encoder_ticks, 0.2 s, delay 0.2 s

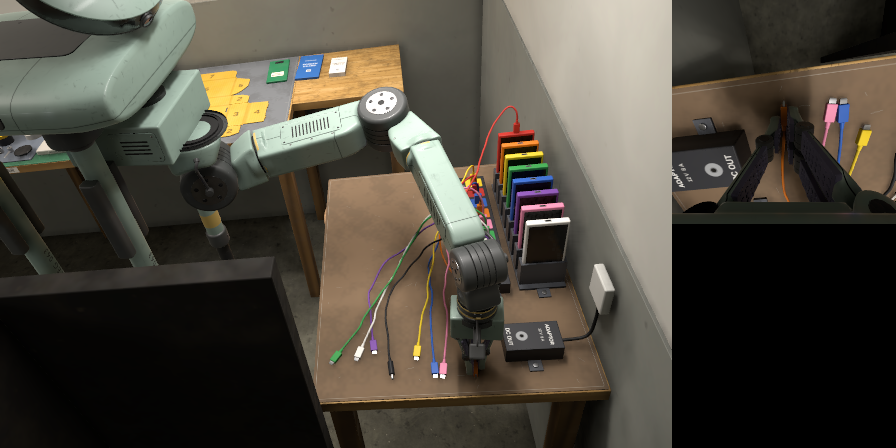R joints -21 100 101 90 81 79 22, 739 -222 781, 0 0 -100, -100 0 0, 6. Torso joints 617. Base. Camera 720 -829 1665, -22 72 -66, 97 17 -15
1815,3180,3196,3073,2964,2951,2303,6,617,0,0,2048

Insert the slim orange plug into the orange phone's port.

1836,3213,3195,3056,2944,3003,2296,0,617,0,0,2048
